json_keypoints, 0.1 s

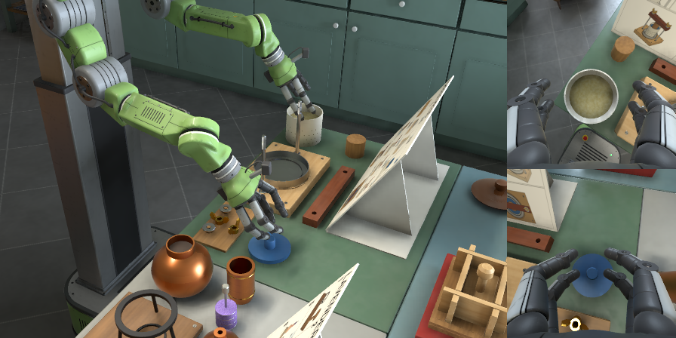R 597 -220 879, 62 17 -77, 26 -97 0, 38, tips 18 -27 146, 18 27 146, -18 27 147, -18 -27 147. L 448 257 924, 48 28 -83, 50 -87 0, 122, tips 18 69 147, 18 -69 147, -18 -69 147, -18 69 147. Base. Camera 1012 -1087 1676, -39 73 -56, 88 48 1
{"right": {"points": [522.0, -240.3, 971.4, 589.1, -192.3, 879.5, 604.0, -247.9, 879.4], "thumb": [18.4, -26.7, 146.5], "index": [18.4, 26.8, 146.5], "middle": [-18.4, 26.7, 146.6], "ring": [-18.4, -26.8, 146.7]}, "left": {"points": [390.5, 223.2, 1023.3, 483.7, 195.3, 923.4, 412.7, 318.5, 923.9], "thumb": [18.4, 69.0, 146.6], "index": [18.4, -69.2, 146.6], "middle": [-18.4, -69.2, 146.6], "ring": [-18.4, 69.2, 146.6]}, "base": [0.0, 0.0, 0.000]}

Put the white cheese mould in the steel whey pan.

{"right": {"points": [522.2, -240.1, 971.3, 589.4, -192.1, 879.4, 604.3, -248.1, 879.4], "thumb": [18.4, -27.5, 146.5], "index": [18.4, 26.6, 146.9], "middle": [-18.4, 26.9, 146.9], "ring": [-18.4, -27.2, 147.0]}, "left": {"points": [392.0, 223.7, 1001.8, 485.4, 195.9, 902.1, 414.5, 318.9, 902.4], "thumb": [18.4, 69.1, 147.1], "index": [18.4, -69.1, 147.0], "middle": [-18.4, -69.1, 147.0], "ring": [-18.4, 69.1, 147.0]}}
